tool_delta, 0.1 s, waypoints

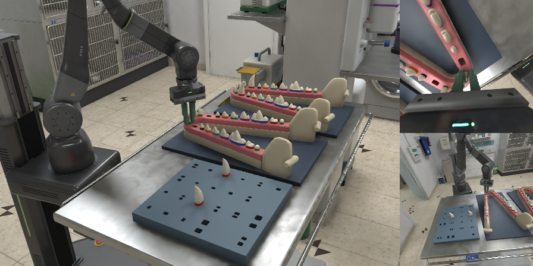R -62 554 1199, 0 100 0, -91 0 -41, 13. Base. Camera 1494, -2 45 89, 100 5 0

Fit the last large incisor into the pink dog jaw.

R500500503500500500488 B500499500
